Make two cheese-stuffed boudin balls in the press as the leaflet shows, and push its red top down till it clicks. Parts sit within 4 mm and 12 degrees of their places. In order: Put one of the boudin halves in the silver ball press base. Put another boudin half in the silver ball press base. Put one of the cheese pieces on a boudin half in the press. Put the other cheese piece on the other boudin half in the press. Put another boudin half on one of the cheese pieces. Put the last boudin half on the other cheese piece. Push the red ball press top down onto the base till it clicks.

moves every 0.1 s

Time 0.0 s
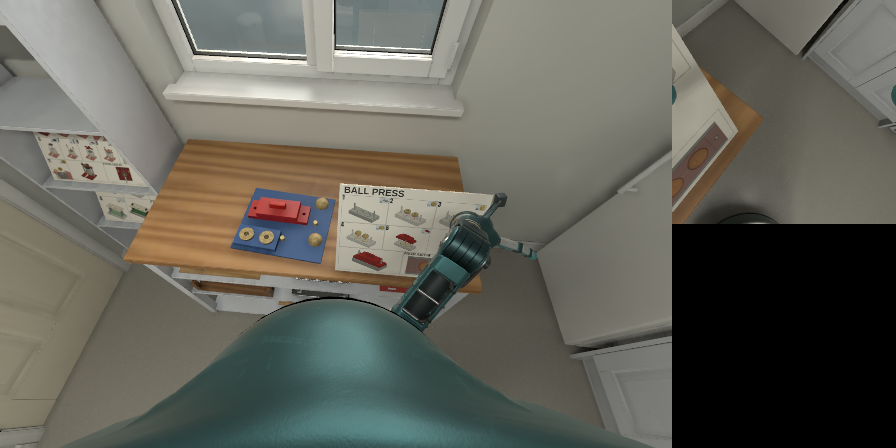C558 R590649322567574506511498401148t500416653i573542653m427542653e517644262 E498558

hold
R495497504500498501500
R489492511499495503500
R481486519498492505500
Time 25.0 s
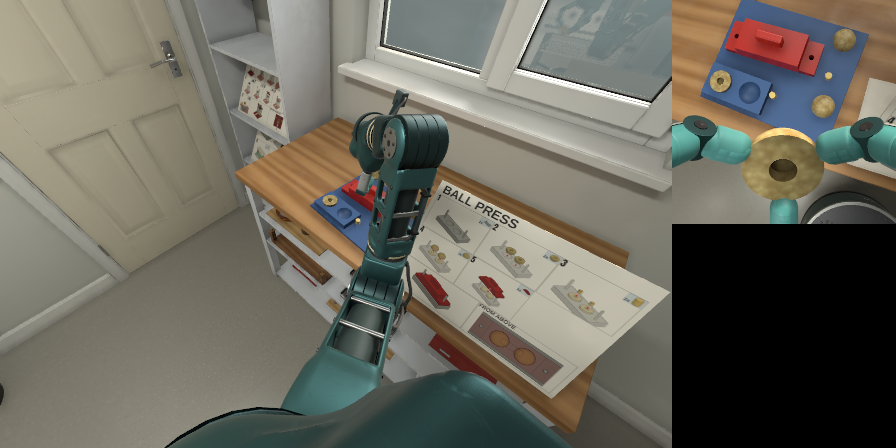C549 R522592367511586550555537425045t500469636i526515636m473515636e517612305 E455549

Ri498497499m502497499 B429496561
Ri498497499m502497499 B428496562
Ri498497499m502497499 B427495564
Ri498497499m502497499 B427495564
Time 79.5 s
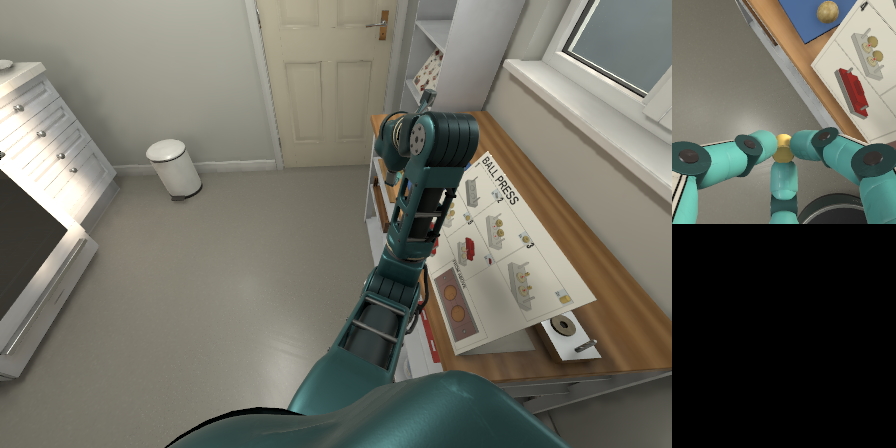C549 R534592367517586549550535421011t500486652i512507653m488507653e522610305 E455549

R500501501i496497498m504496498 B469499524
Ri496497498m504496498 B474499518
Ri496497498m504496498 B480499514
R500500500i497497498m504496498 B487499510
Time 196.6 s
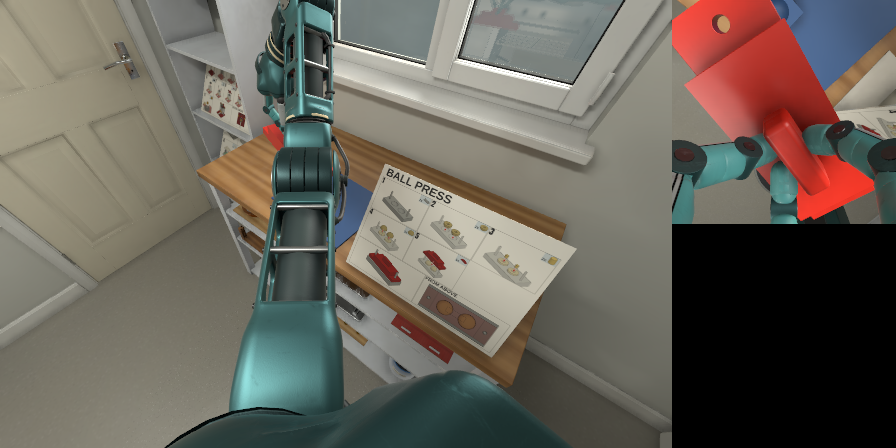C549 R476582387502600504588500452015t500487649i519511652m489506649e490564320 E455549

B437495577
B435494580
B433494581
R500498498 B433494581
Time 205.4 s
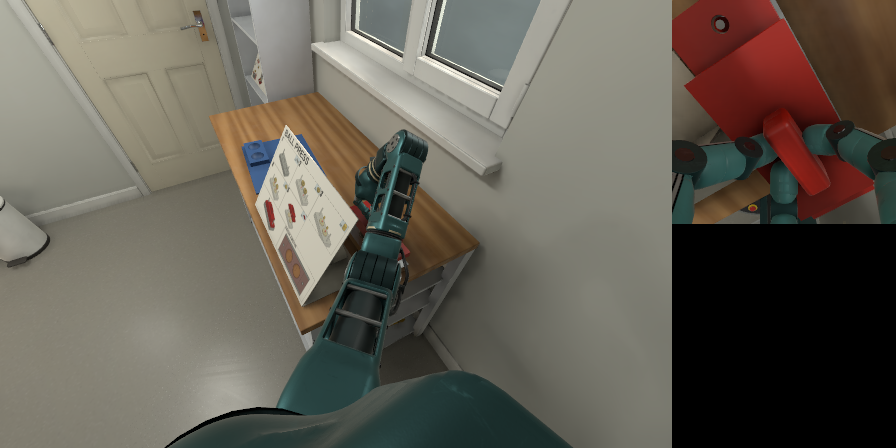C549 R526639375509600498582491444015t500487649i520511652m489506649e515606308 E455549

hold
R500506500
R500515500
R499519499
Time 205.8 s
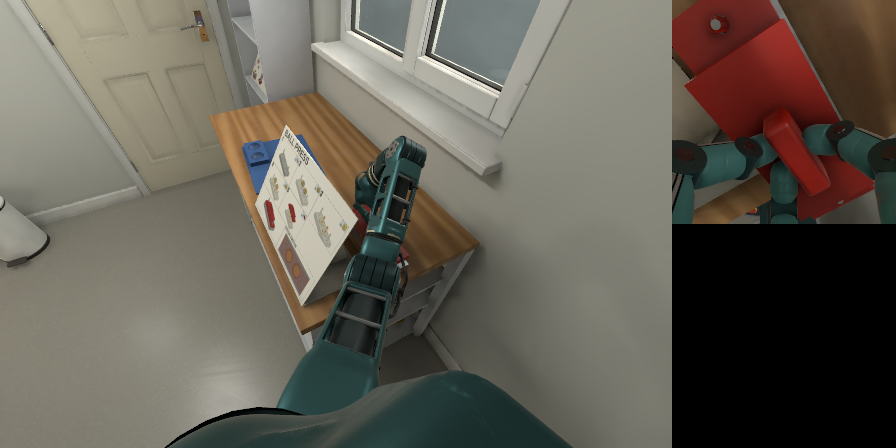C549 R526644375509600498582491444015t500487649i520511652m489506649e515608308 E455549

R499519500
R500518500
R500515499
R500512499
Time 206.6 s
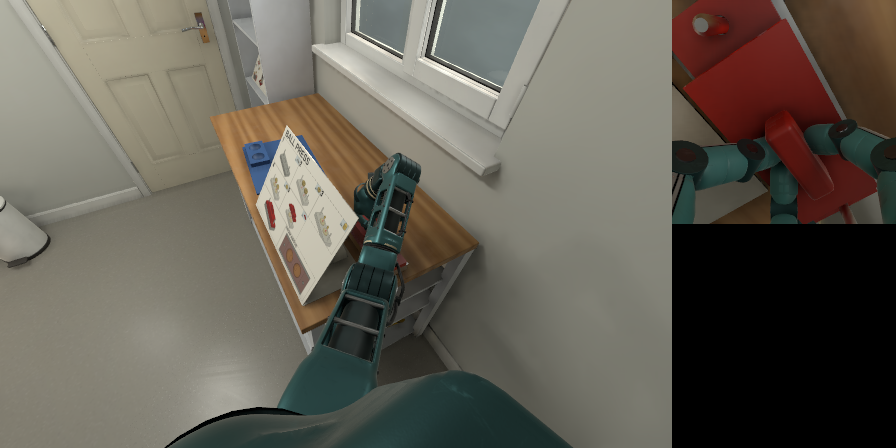C549 R526652376510600499582492443013t500490647i520512651m491505648e515611307 E455549

R500517500
hold
hold
R501509500
R501503500
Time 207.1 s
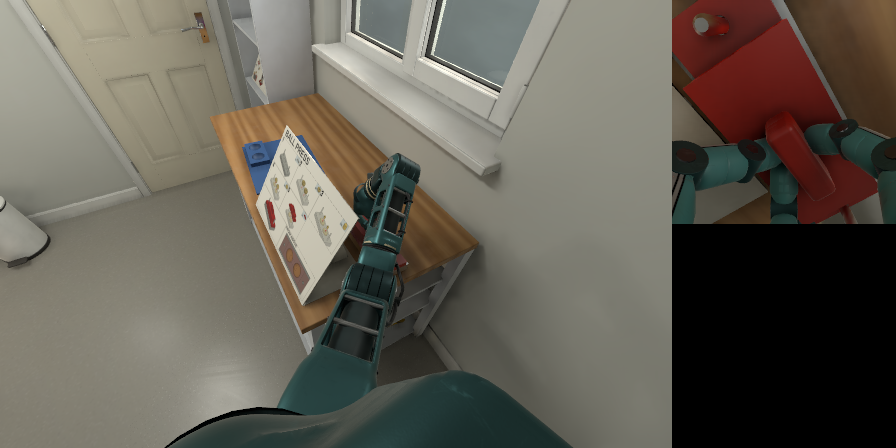C549 R526652376510599499582491443012t500491647i521512651m491505647e514612307 E455549

R501498500
R501494500
hold
R501495500
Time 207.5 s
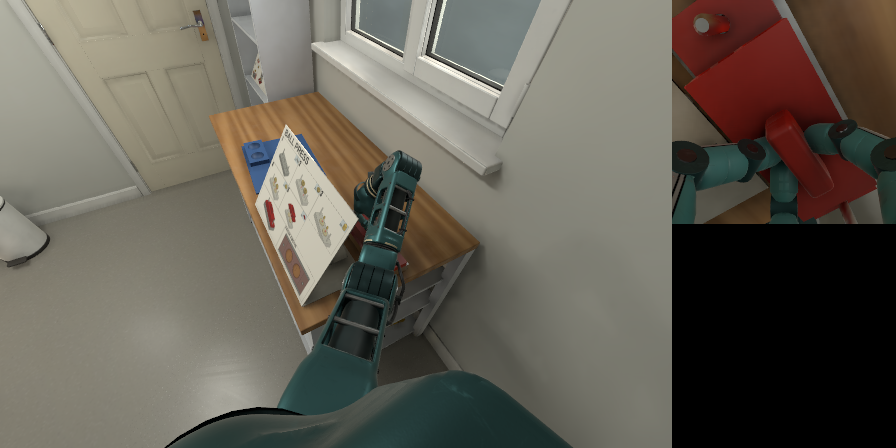C549 R526651374509600497582491444013t500490648i521512652m491505648e514611306 E455549

hold
hold
R501498500t500505497i477487488m510494493
R501500500t500495501i488493495m500500499
Rt500485504i500500499m488507503
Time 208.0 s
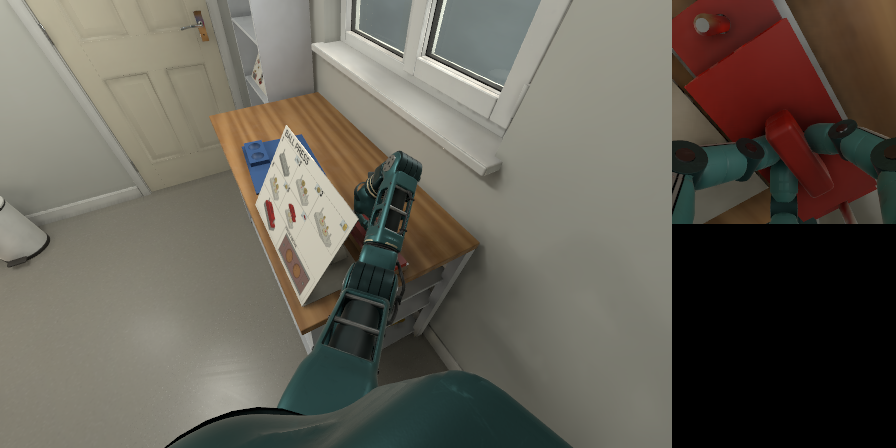C549 R526651375509600498582491444015t500488648i521512652m491505648e515611306 E455549

Rt500482504i504503500m483510504
Rt500482504i505503501m482510505
R499501499t500490502i505503501m489506503
Rt500492502i502501501m497502501
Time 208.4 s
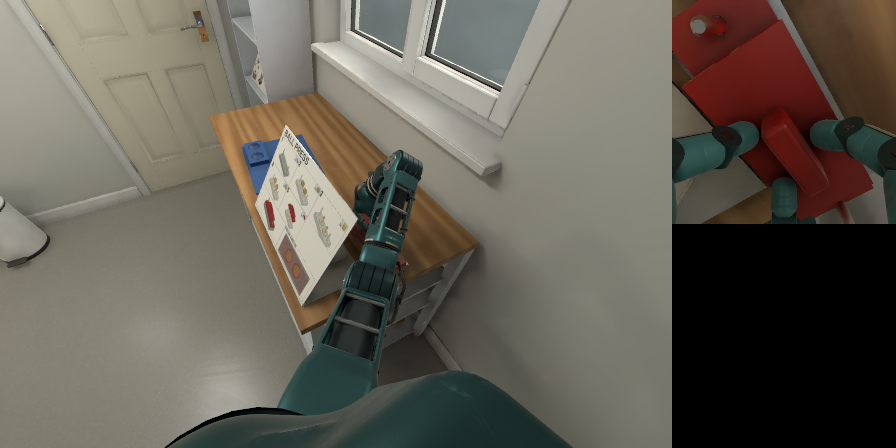C549 R526651375509600498582491444043t500472652i526515653m473515653e514611306 E455549

R499501499
R499492500
R500481499500500500500t500496501
R506472498505499499500t500501500
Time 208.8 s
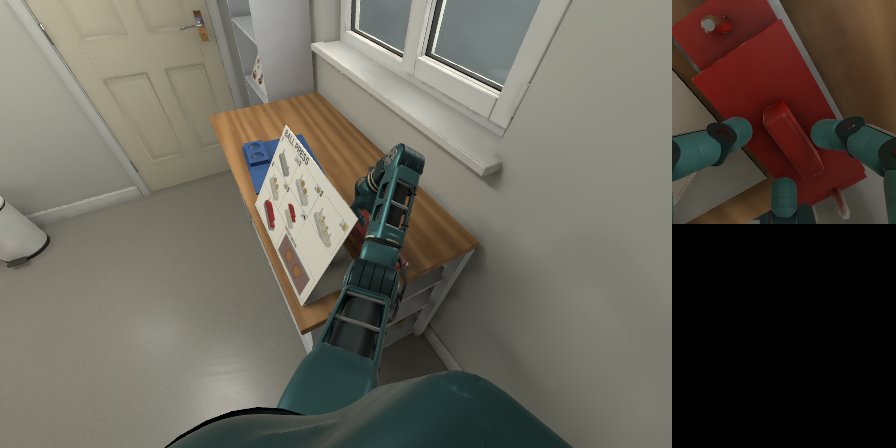C549 R526645374509600499582492444046t500467653i526515653m474515653e515609307 E455549

R514468495510499498500t500500499i503502499m498501499
R520472492514499497500t500495499i508504499m493504499
R523479492516500496500t500488500i512507500m488507500
R524482492517500496500t500488500i512507500m488507500
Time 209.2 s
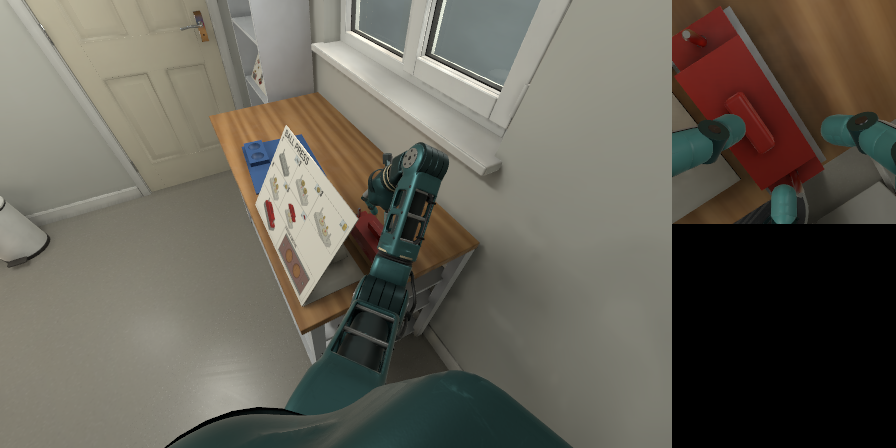C549 R535633372515597522583500444062t500460653i534520652m466520652e519615302 E455549

R524482493517499496500
R524482493516499495500
R522483493515499496500
R517487494512499497500
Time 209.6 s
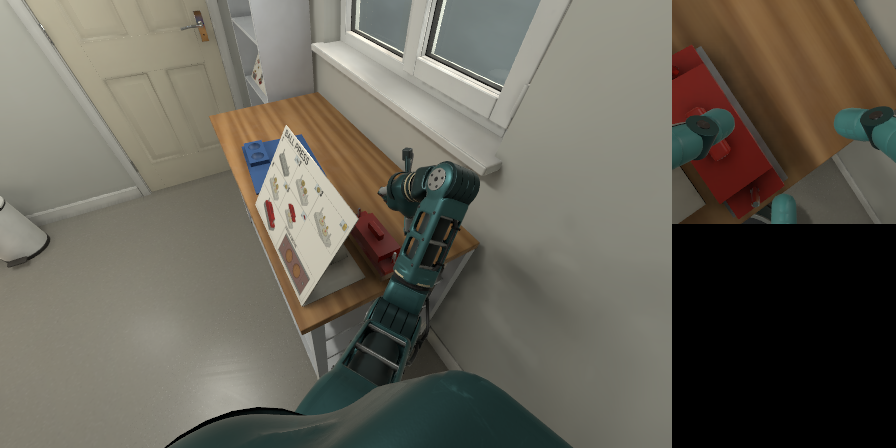C549 R545625370520588544584509446075t500454653i540523652m460523652e524621294 E455549

R512491496508500498500
R506496499504500499500
hold
hold
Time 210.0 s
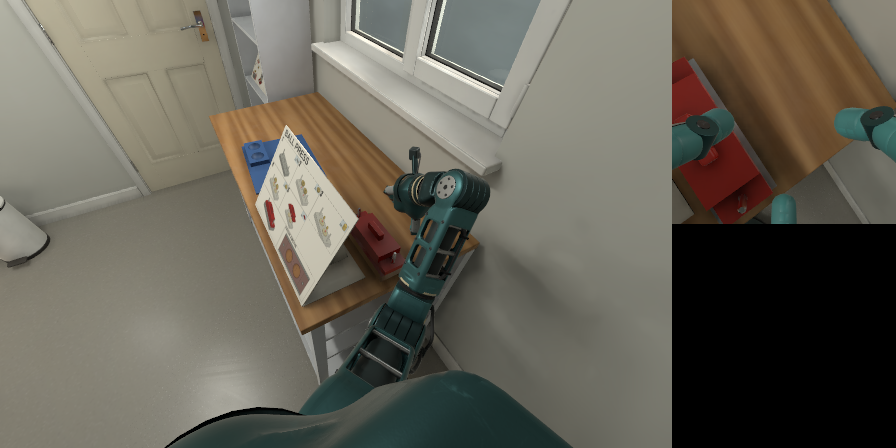C549 R548624369521585549584510447075t500454653i540523652m460523652e525622291 E455549

hold
hold
hold
hold
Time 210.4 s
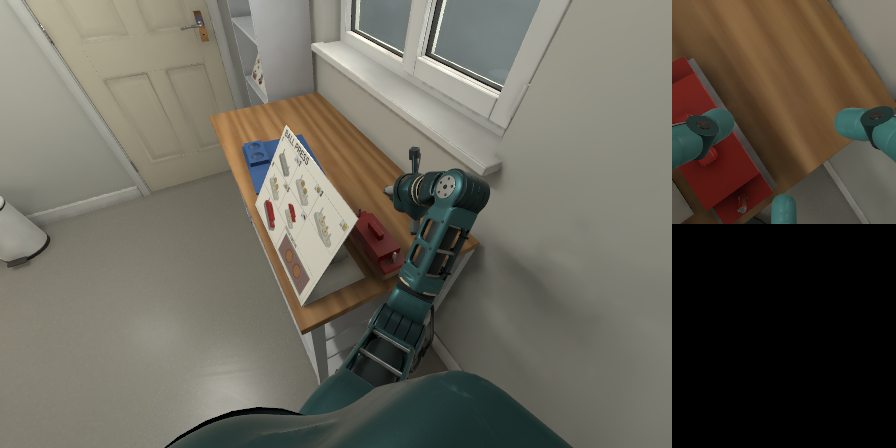C549 R548624369521585549584510447075t500454653i540523652m460523652e525622291 E455549

hold
hold
hold
hold
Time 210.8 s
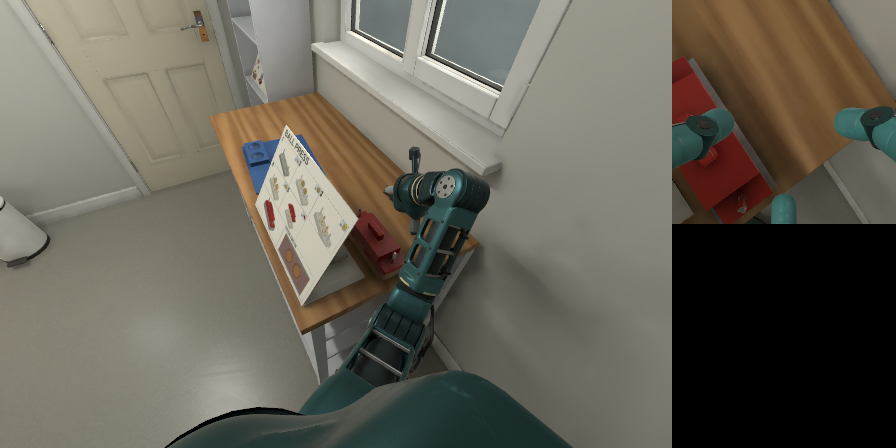C549 R548624369521585549584510447075t500454653i540523652m460523652e525622291 E455549

done
